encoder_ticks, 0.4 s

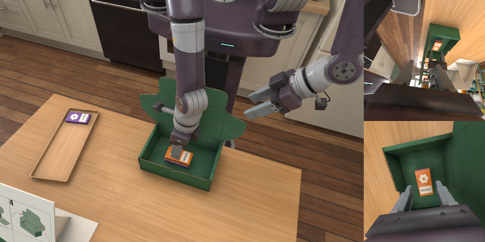R joints -34 60 8 91 -15 26 -44, 415 17 90, 0 -14 -99, -100 -2 1, 58. L joints 29 13 38 110 47 51 -159, 330 193 260, 1 -65 -76, 100 1 1, 54. Torso joints 865. Base. Camera 813 163 741, -59 -21 -78, -35 94 1
1667,2734,2138,3086,1876,2341,1552,58,2376,2195,2482,3296,2583,2633,239,54,865,0,0,2048

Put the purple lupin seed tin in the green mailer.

1835,2644,2171,3190,1822,2277,1424,58,2376,2194,2482,3296,2583,2633,239,54,865,0,0,2048
